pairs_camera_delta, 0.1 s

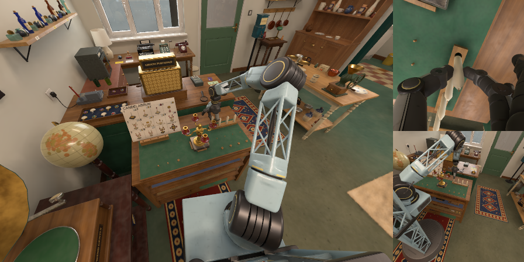R 136 -99 1117, 0 66 75, -55 -63 55, 13, tips 0 -20 175, 30 101 173, 0 17 177, -30 101 173. Base. Head -8 49. Camera 909, 0 -66 -75

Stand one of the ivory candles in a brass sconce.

position x=+0 y=-4 z=-4 rotation rx=-0.1 ry=+0.0 rz=+0.0 grip=-13 thumb thumb_x=+0 thumb_y=+11 thumb_z=-4 index index_x=+0 index_y=-5 index_z=+3 middle middle_x=+0 middle_y=-17 middle_z=-7 ring ring_x=+0 ring_y=-6 ring_z=+3 | base forward=+0 left=+0 turn_left=+0.0 | head pan=-0.1 tilt=+0.0
